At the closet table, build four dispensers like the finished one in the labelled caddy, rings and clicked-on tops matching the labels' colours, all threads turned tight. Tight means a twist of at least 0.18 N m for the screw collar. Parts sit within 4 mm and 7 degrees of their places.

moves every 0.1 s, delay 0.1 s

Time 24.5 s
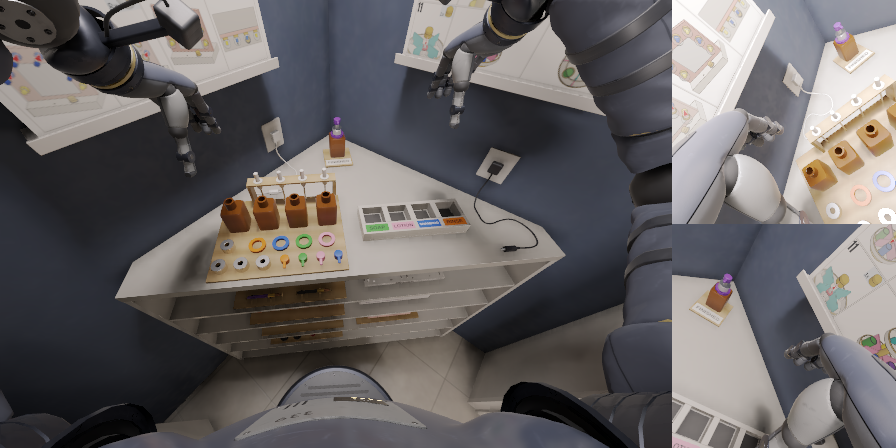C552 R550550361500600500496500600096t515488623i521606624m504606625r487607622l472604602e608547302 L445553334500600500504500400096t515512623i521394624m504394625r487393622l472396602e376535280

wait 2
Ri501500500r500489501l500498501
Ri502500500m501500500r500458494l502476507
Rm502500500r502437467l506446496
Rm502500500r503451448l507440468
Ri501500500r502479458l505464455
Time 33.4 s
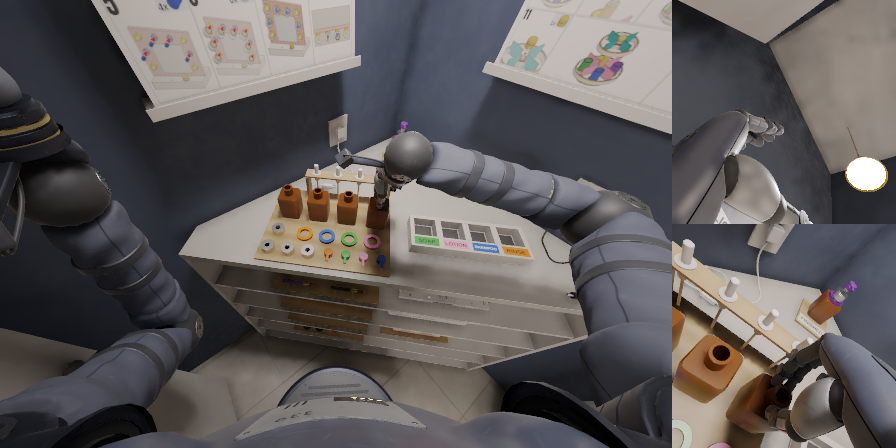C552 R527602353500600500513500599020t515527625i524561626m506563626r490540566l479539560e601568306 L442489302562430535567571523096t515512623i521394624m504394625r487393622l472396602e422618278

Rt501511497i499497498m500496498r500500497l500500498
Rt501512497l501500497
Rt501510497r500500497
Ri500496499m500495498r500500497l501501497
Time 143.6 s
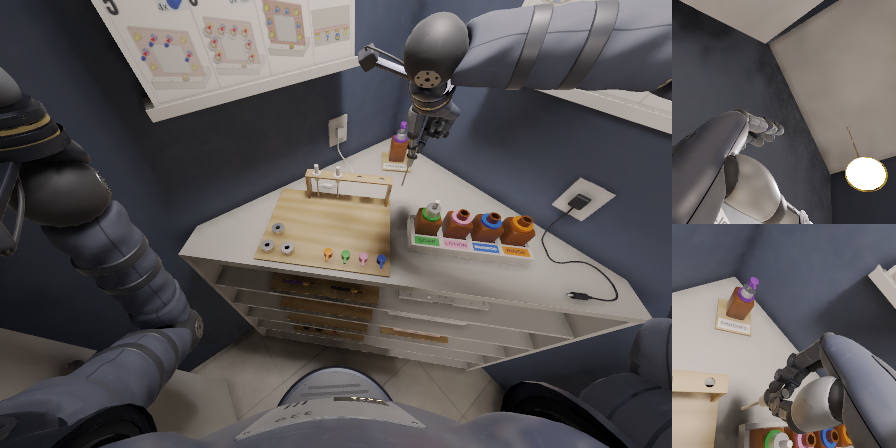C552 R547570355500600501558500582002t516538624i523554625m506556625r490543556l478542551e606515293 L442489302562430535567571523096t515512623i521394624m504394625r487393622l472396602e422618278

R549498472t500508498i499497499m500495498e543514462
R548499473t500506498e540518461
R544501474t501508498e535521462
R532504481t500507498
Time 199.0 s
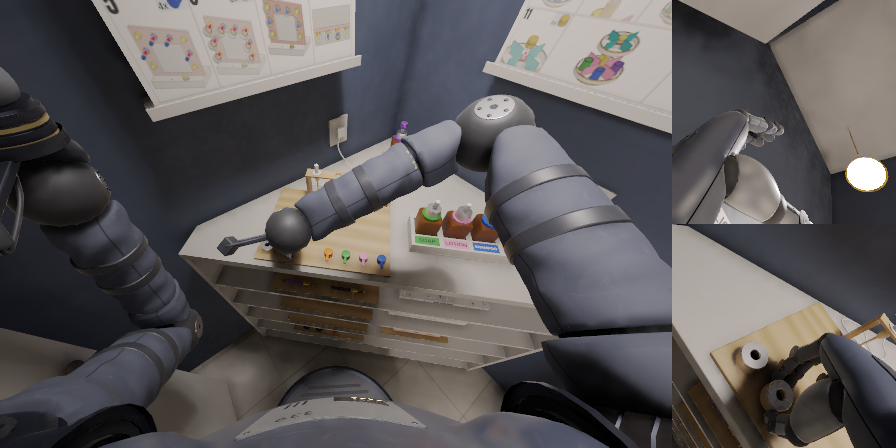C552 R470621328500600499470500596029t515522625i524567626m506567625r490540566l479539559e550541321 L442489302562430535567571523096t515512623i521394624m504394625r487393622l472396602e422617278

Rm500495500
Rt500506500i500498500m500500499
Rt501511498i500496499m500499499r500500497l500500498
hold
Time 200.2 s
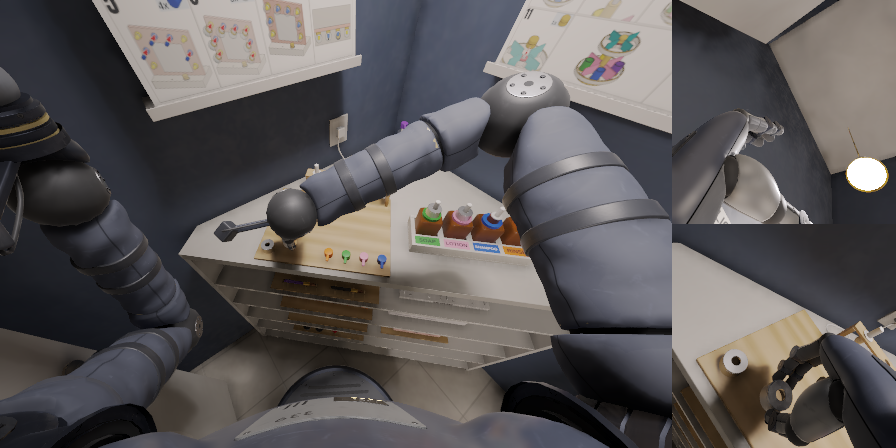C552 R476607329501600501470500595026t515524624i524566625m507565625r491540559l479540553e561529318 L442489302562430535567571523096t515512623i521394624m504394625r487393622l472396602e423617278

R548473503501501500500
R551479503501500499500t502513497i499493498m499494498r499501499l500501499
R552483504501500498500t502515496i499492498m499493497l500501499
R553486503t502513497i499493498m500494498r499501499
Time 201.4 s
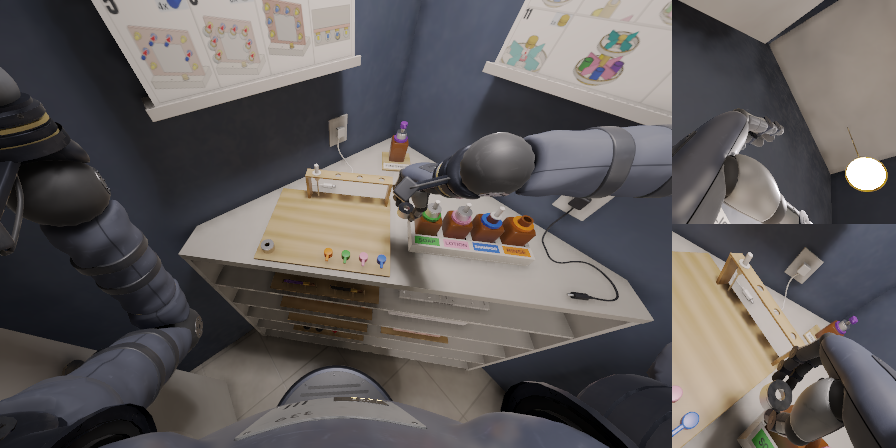C552 R543589333503600506472495596026t515524624i524566626m506564625r490543556l478542551e626532276 L442489302562430535567571523096t515512623i521394624m504394625r487393622l472396602e422618278

R555496503501501499500t501514497i499493498m500494498
R555496504502501498500t501512497m500495498
R555496504
R555496504501500499500
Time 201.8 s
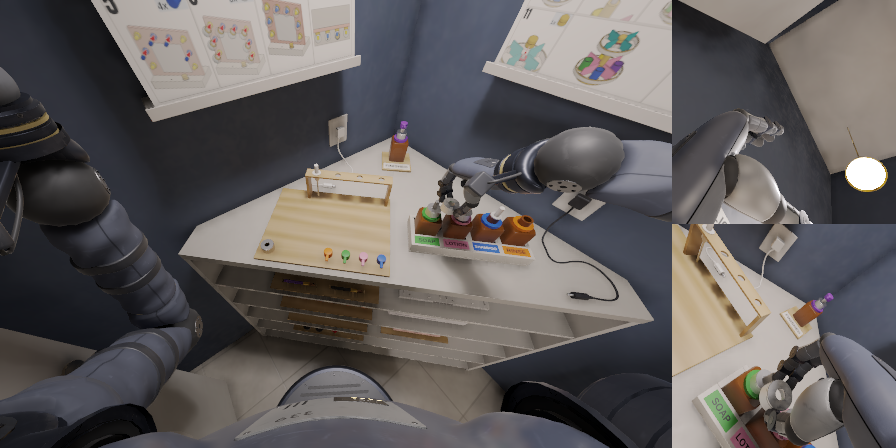C552 R567588335505600508473493596026t515524624i524566625m506564625r490543556l478542551e636545255 L442489302562430535567571523096t515512623i521394624m504394625r487393622l472396602e422617278

R554497503501500499500i499494498
R550499503t501514497i499493498m500494498
R536503502501500499500t501515497i498492498
R522505502t501513497
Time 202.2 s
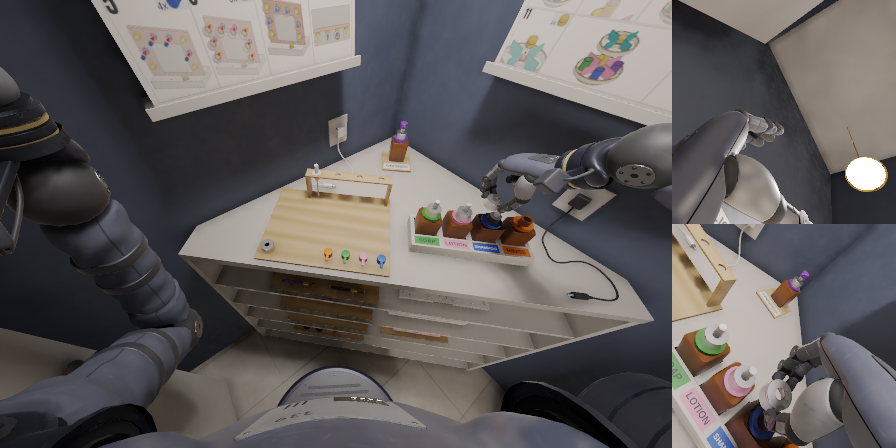C552 R589587336505599510473492596025t515525624i524566625m506564625r490543556l478542551e638554242 L442489302562430535567571523096t515512623i521394624m504394625r487393622l472396602e422617278

R510504501t501511497i499493498m500496498
R503501500500501499500
hold
R499500500
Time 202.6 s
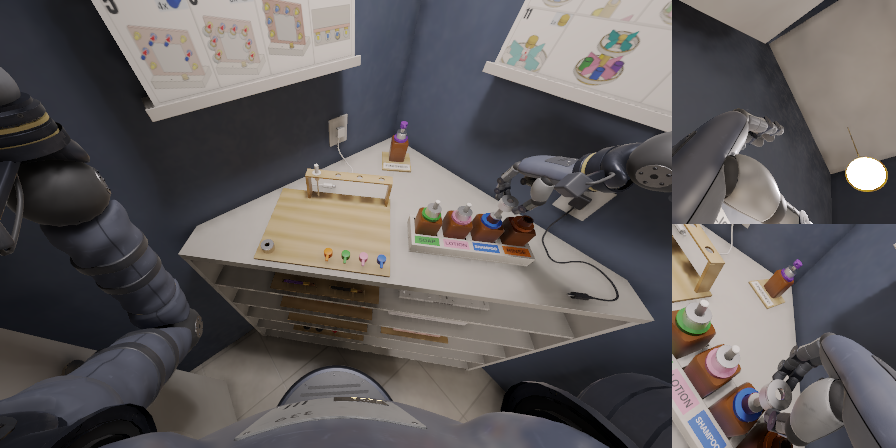C552 R593588336506599510473492596026t515524624i524566625m506564625r490543556l478542551e638554240 L442489302562430535567571523096t515512623i521394624m504394625r487393622l472396602e422617278

hold
R499506500501500500500
R499511500
R499512500
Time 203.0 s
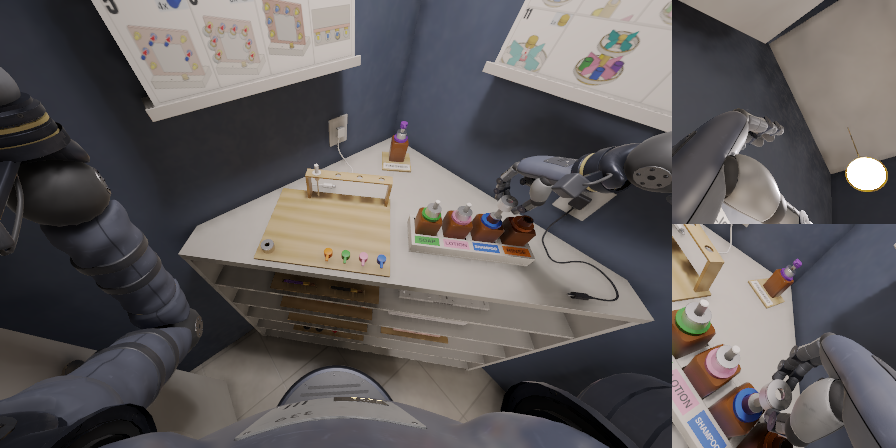C552 R593590337506599511473491596026t515524624i524566625m506564625r490543556l478542551e638555240 L442489302562430535567571523096t515512623i521394624m504394625r487393622l472396602e422617278

R500509500
R501506501
R501504502
R501503502
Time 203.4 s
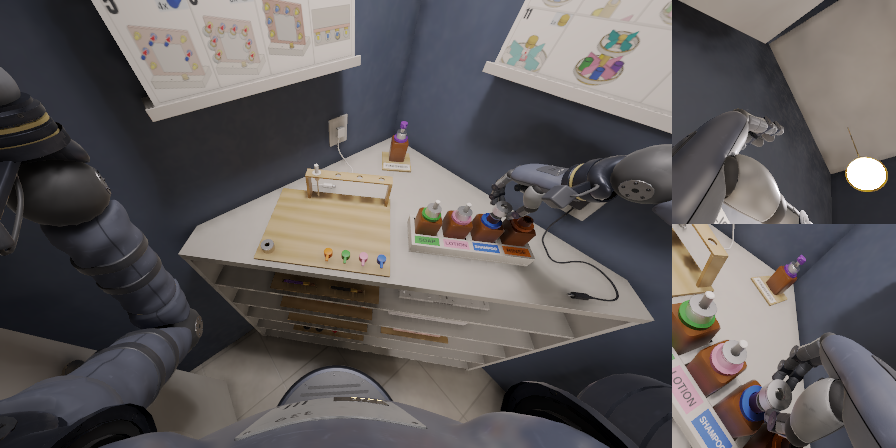C552 R593594337506599511473491596026t515524624i524566625m506564625r490543556l478542551e638555240 L442489302562430535567571523096t515512623i521394624m504394625r487393622l472396602e422617278

R501502501
R499503499
R498505498
R498506498
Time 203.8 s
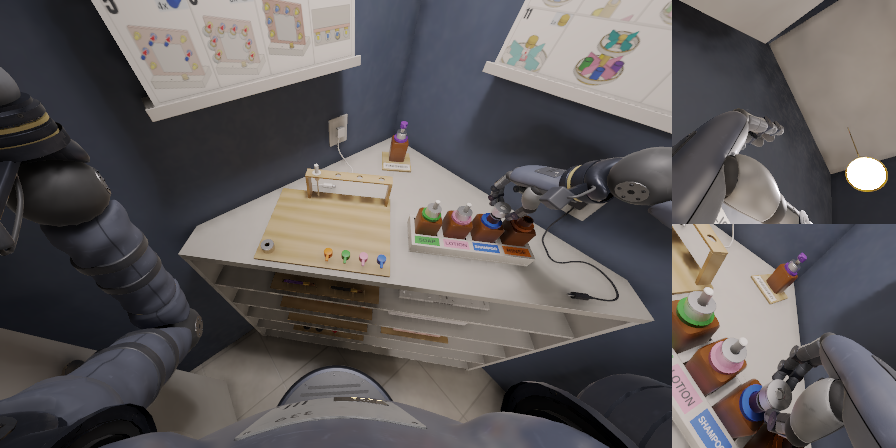C552 R593595337506599511473491596026t515525624i524566625m506564624r490543556l478542551e638555240 L442489302562430535567571523096t515512623i521394624m504394625r487393622l472396602e422617278

R499506499
R500504500
R500503501
R501502502
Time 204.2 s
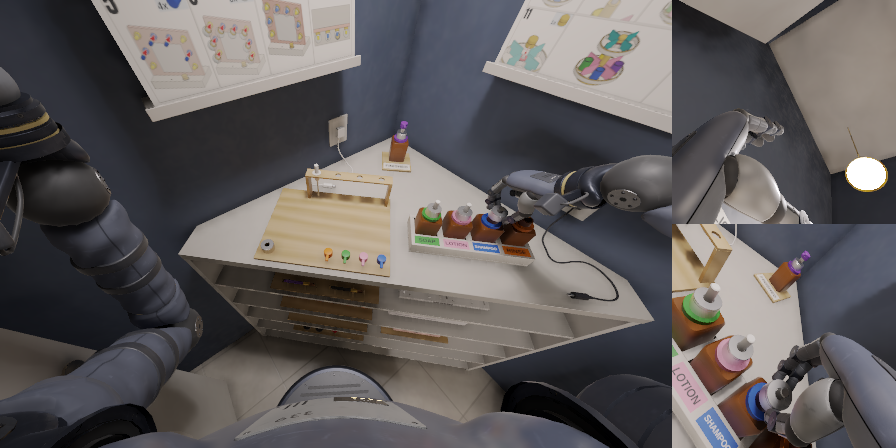C552 R593597337506599511473491596026t515524624i524566625m506564624r490543556l478542551e638555240 L442489302562430535567571523096t515512623i521394624m504394625r487393622l472396602e422617278

R501502502
R501502501498500501500
R501503501496500502500
R500504501494500504500
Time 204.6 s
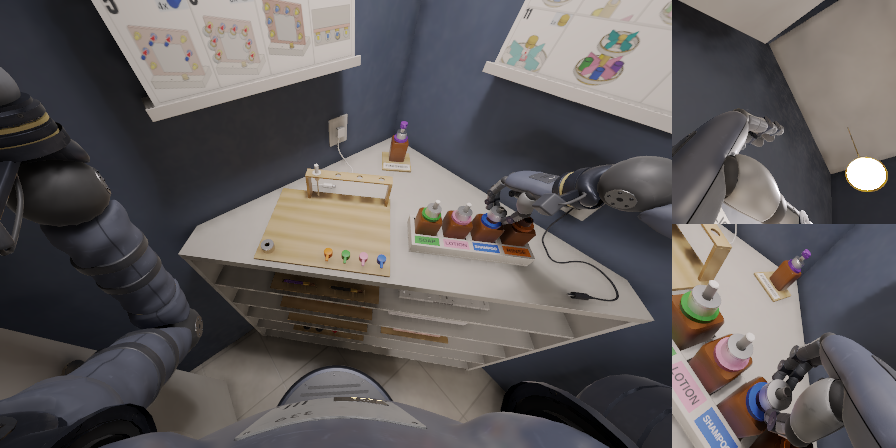C552 R593598337505599509473493596026t515524624i524566625m506564624r490543556l478542551e638554241 L442489302562430535567571523096t515512623i521394624m504394625r487393622l472396602e422617278

R500504501492500505500
hold
R500501500
hold
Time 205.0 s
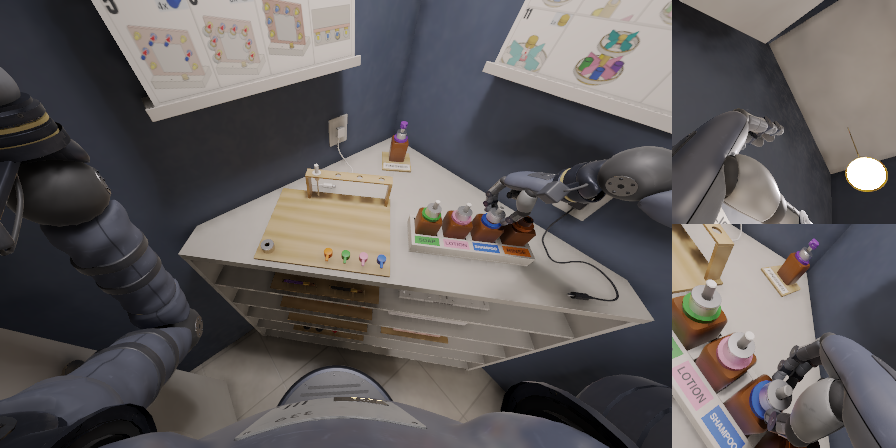C552 R593599337500600501474499596026t515525624i524566625m506564624r490543556l478542551e638553243 L442489302562430535567571523096t515512623i521394624m504394625r487393622l472396602e422617278

hold
R500501500499517500500t501516497i498491498m500494498
R500501500499535501500t502518495i498490497m500492497
R500501500500544500500t503519495
R500501500500547500500
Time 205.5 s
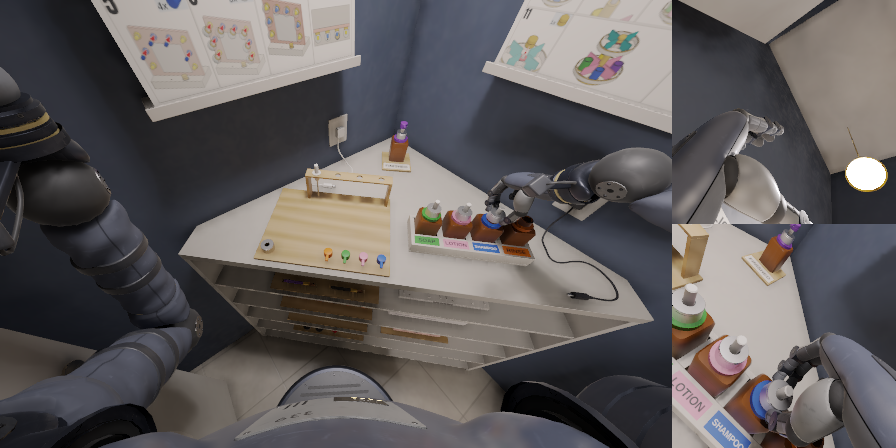C552 R593600337500600500506500600025t514525624i523566625m507564624r490543556l478542551e637551247 L442489302562430535567571523096t515512623i521394624m504394625r487393622l472396602e422617278

R499501501500551500500e492478542
R499501501500554500500
R500501501500556499500
R499501501500556500500e476476555
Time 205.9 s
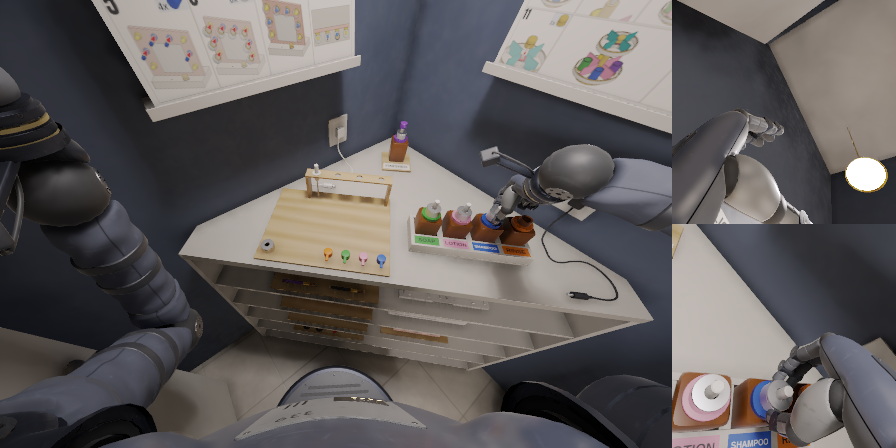C552 R593600337499600500572500569025t514525624i523566625m507564624r490543556l478542551e633542267 L442489302562430535567571523096t515512623i521394624m504394625r487393622l472396602e422617279

R499501501500556500500
R500501500500556500500e473485544
R500501500499556500500
R500501501499556500500e477491530
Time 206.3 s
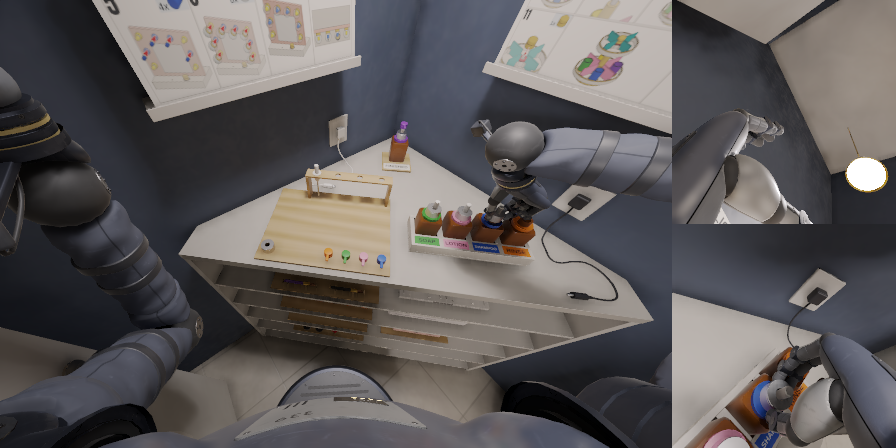C552 R593600337499600501600501495025t514525624i523566625m507564624r490543556l478542551e623536285 L442489302562430535567571523096t515512623i521394624m504394625r487393622l472396602e423618278

R499502501500557500500t505519495e478489525
R500501501500557500500
R500501501500556500500e491502511
R500502501500556501500
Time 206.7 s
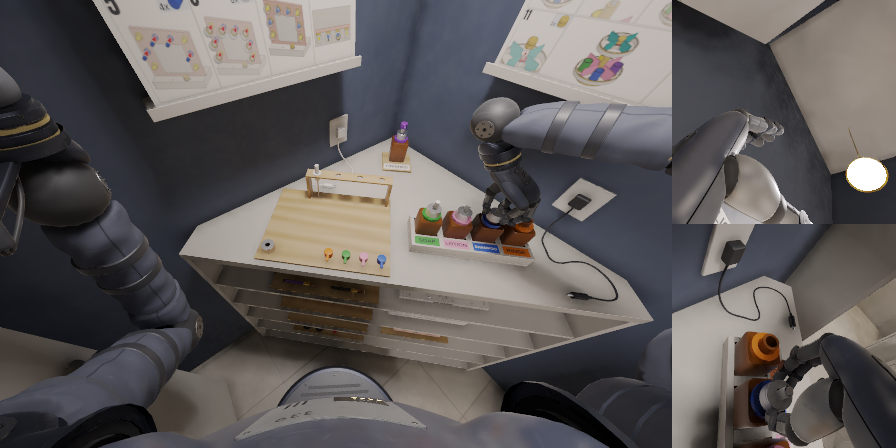C552 R593600337500600501564501423025t515525624i523566625m507564624r490543556l478542551e616534292 L442489302562430535567571523096t515512623i521394624m504394625r487393622l472396602e423618278

R501501501500549501500t502513497i499493498m499495498
R501501502500527500500t500503500i500498500m500499500
R501501502500500500500t500499500i500501500m500501500
R500501502500472500500t501498500i500502500m501502500
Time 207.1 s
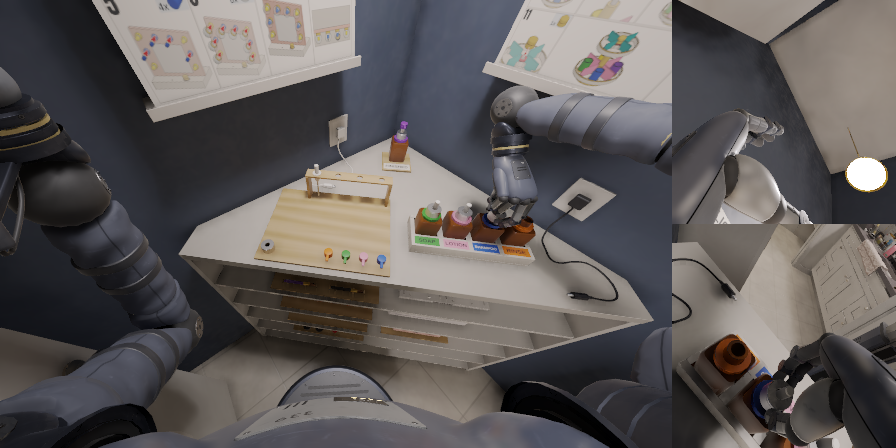C552 R593600337501600500517500401027t514524624i524567625m506565625r490543556l478542551e616536293 L442489302562430535567571523096t515512623i521394624m504394625r487393622l472396602e422618278

R500501501500453500500t501497500i500503500m500503500e499493499
R500500500500446500500t500496500i500504500m500504500
R500499500500446500500t500498500
R500499499500446500500m500503500e510492485
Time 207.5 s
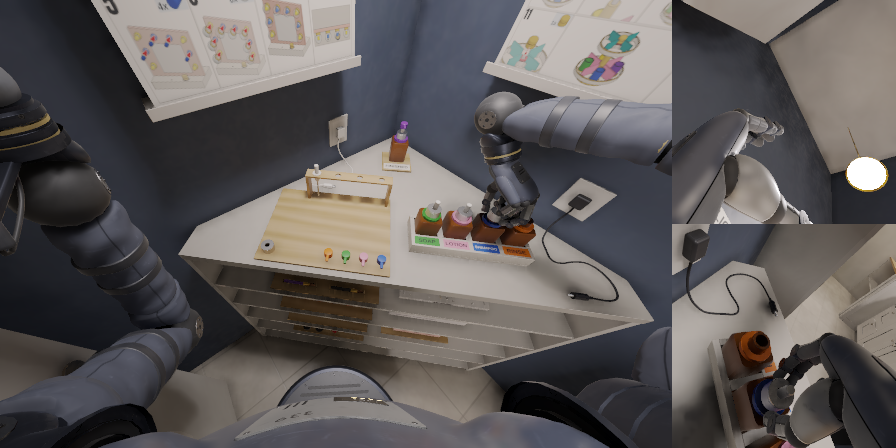C552 R593600337500600500574500433035t515520624i524571625m507569625r490543556l478542551e617533291 L442489302562430535567571523096t515512623i521394624m504394625r487393622l472396602e423618278

R500500499500446500500
R499500500500445499500m500502500r500499502l500499501
R500500500500445499500i500501500m500502500r500497503l500500503
R500500499500446500500r500498506l500499503
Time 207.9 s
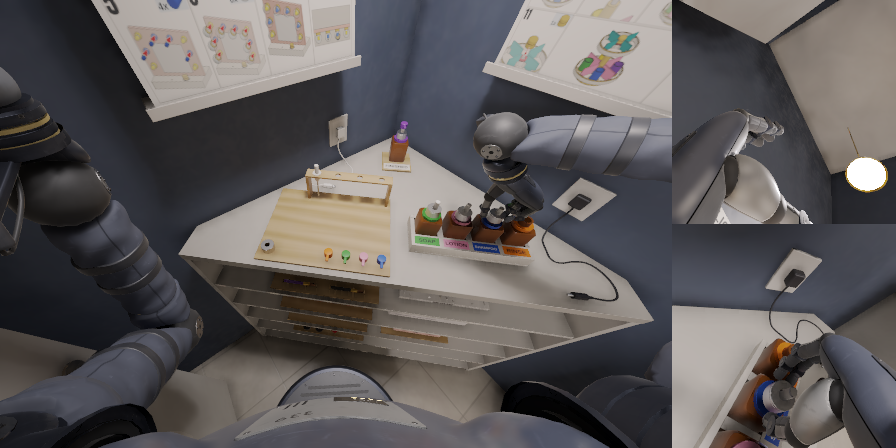C552 R593600338500600500600500508037t515520624i524572625m507572625r490542557l478541552e625533280 L442489302562430535567571523096t515512623i521394624m504394625r487393622l472396602e422618278

R500499499500446500500r500499504l501498506
R500499499500445500500e526533447
R501500499500446500500r500500502l500500503
R502500499501448500500r500500502l500500502
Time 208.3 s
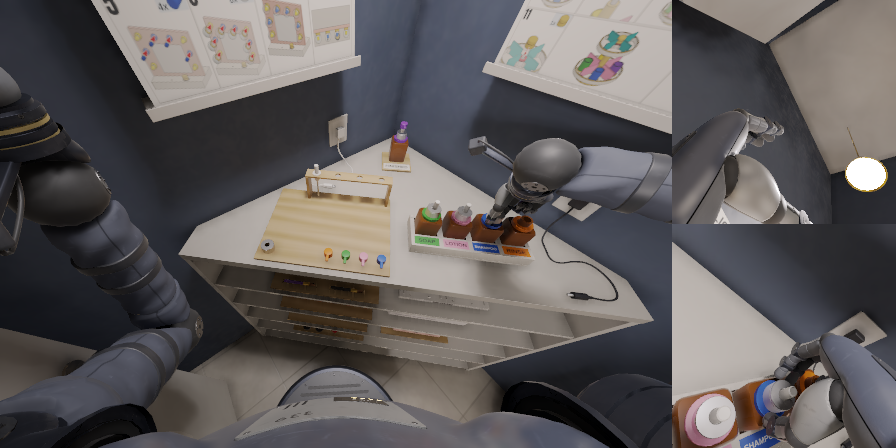C552 R592600337500600500563500577038t515520624i524573625m507573625r490540562l479539558e635545258 L442489302562430535567571523096t515512623i521394624m504394625r487393622l472396602e423618278

R501499500501450500500t500504500i500496500m500497500r500500504
R501499501501453500500t500505500m500496500
R501500501500455500500t500505500i500495500m500496501
R501500501500467501500t500504500i500495500m500496500
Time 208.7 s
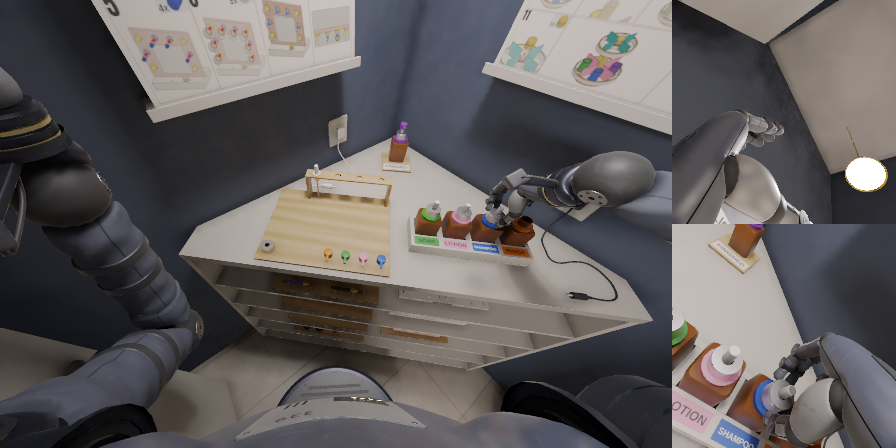C552 R593600337501600501496499600031t515524624i524569625m507570625r490540566l478539559e638552244 L442489302562430535567571523096t515512623i521394624m504394625r487393622l472396602e423618278

R501500501500487501500t500499500i500495500m500495500
R501500500500509500500t500503499i500499499m500499499
R500501500500528500500t500512497i499497499m500497499r500500498l501500499
R500501500500540501500t501520495i499494498m499494498r500500497l501500497
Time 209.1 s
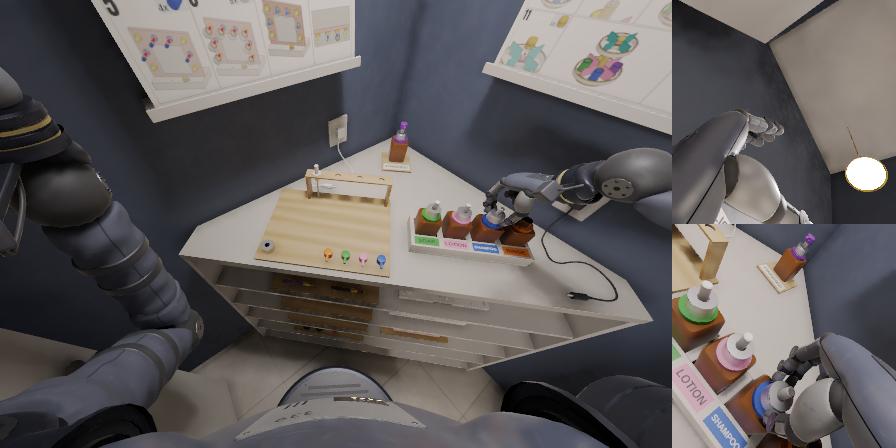C552 R593600337500600500487500599028t515524624i524567625m507567625r490540566l478539559e638552244 L442489302562430535567571523096t515512623i521394624m504394625r487393622l472396602e423618278

R500500500500546500500t502520495i499491498m499491497r500500497
R500500501500549500500i499490498m499490497r500500497l500500497
R499500501500552500500r500500497e489475548
R499500501500554500500r500500497l500501498
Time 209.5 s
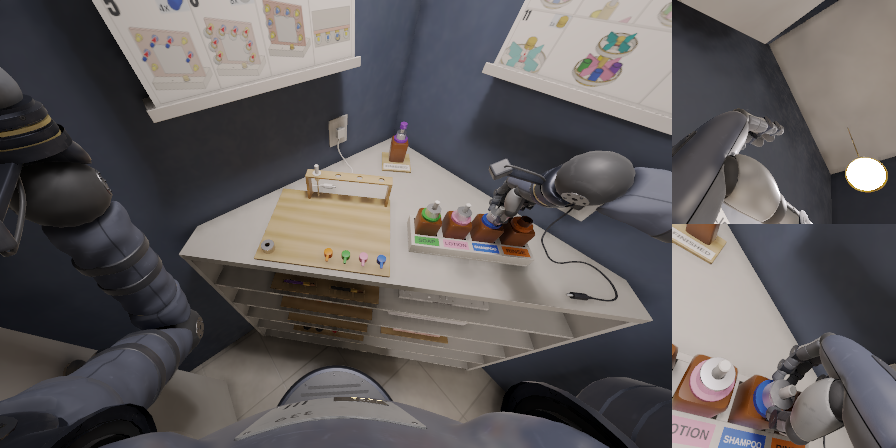C552 R593600337500600501552499585025t514527624i524567625m506567625r490540562l479540556e635545259 L442489302562430535567571523096t515512623i521394624m504394625r487393622l472396602e422618278

R501500501500556500500r500500497l501501498
R500501501499556500500e475482552
R500501500499555500500r500501497l500501498
R500501500499555501500e474487538
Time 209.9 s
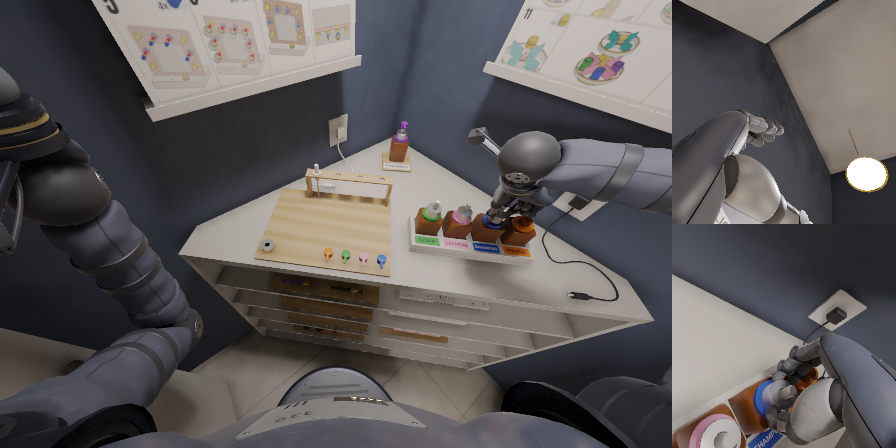C552 R593600337500600501598499521025t514527624i524566625m506567625r490540559l479541553e626538280 L442489302562430535567571523096t515512623i521394624m504394625r487393622l472396602e423618278

R500501500499556501500e476488531
R500500501499556501500t504519494i498491497r499501499l500501499e478487525
R500500501499555501500e482491519
R500500501500555500500
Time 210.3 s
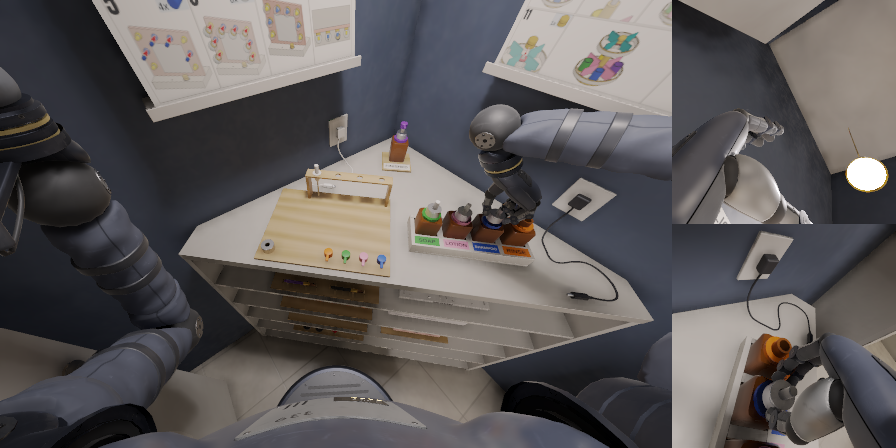C552 R593600338500600501582500443025t514527624i524566625m506567625r490542557l478542552e616533291 L442489302562430535567571523096t515512623i521394624m504394625r487393622l472396602e423618278

R500500500500555500500r500502499
R500500500501553501500t502516496i499491498m500492497r500501499
R501500500501535501500t501507499i499496499m500497499
R501500500500510501500t500499500i500501500m500501500r500499501
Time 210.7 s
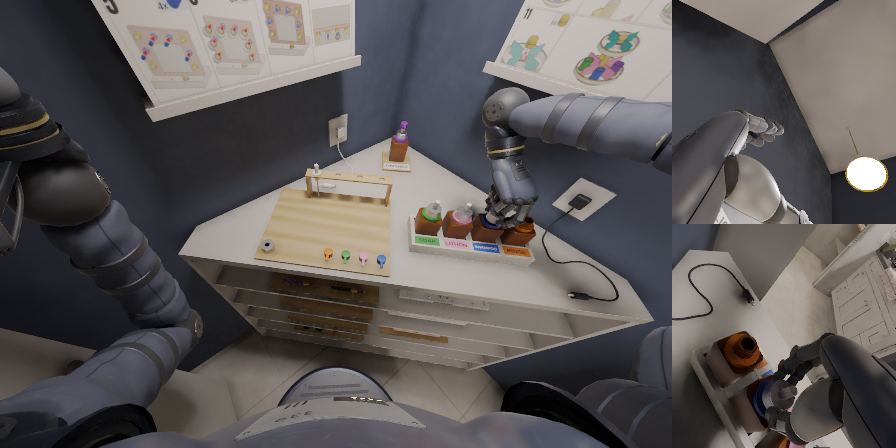C552 R593600337500600501519501402025t515526624i524567625m505567625r490543556l478542551e616536293 L442489302562430535567571523096t515512623i521394624m504394625r487393622l472396602e422617278

R500500500500481500500t500498500i500502500m500502500e498495501
R499500500500459500500t500498500i500503500m500503500
R499500500500448500500t500497500i500504500m500504500
R500500500500445499500t500497500e505493492
